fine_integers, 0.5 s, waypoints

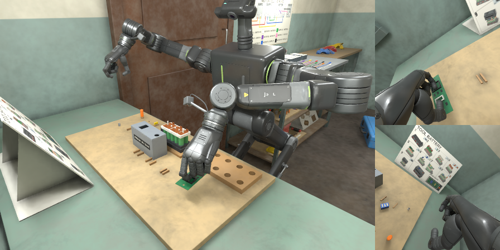R 485 -356 211, 0 0 -100, 100 -2 0, 28, tips 16 17 107, 16 77 108, 6 44 74, -10 40 66, -22 40 59. L 588 240 67, -3 -3 -100, -98 -19 4, 18, tips 17 -23 107, 18 -68 108, 6 -44 64, -10 -41 58, -21 -40 52. Base. Camera 952 608 468, -61 -67 -43, -74 68 -1
48537,-35552,21107,22472,21940,-1,2831,1613,1687,10693,1641,7662,10786,612,4374,7410,-988,4042,6587,-2152,3951,5939,58775,23994,6711,23828,-19719,-70,1785,1721,-2320,10733,1794,-6770,10831,644,-4441,6408,-958,-4056,5755,-2128,-4049,5209,0,0,0

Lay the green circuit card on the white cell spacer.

48563,-35554,21089,22477,21947,8,2872,1555,1723,10694,1638,7667,10781,614,4375,7373,-995,4053,6538,-2132,3953,5943,55587,17650,8918,26876,-14819,770,303,1722,-3020,10436,1905,-5912,10495,643,-4519,6334,-1003,-4172,5626,-2084,-4110,5096,-9,-2,0
